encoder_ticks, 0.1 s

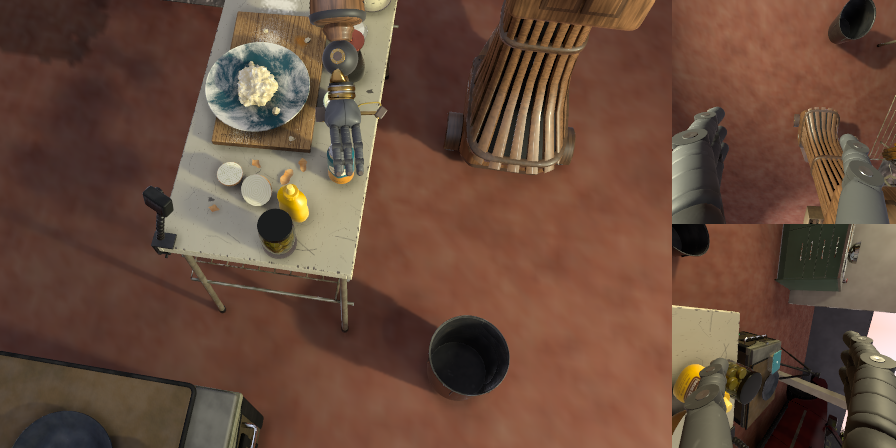R joints -24 112 102 26 -1 74, 658 -492 980, 86 17 -47, 44 21 87, 126, tips 0 -75 145, 23 74 147, 0 74 147, -23 74 147. L joints -3 147 115 -37 66 -75, 435 370 1086, 0 0 -100, 0 -100 0, 126, tips 0 76 145, 23 -74 147, 0 -74 147, -23 -74 147. Torso joints 624. Camera 1324 -373 2317, -37 -8 -93, -16 99 -2
1773,3317,3210,2340,2031,2890,126,0,-75,145,23,74,147,0,74,147,-23,74,147,2013,3715,3357,1628,2802,1190,126,0,76,145,23,-74,147,0,-74,147,-23,-74,147,624

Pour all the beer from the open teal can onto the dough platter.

1793,3305,3217,2752,2000,2486,126,0,-75,145,23,74,147,0,74,147,-23,74,147,2017,3719,3354,1634,2808,1187,126,0,76,145,23,-74,147,0,-74,147,-23,-74,147,620
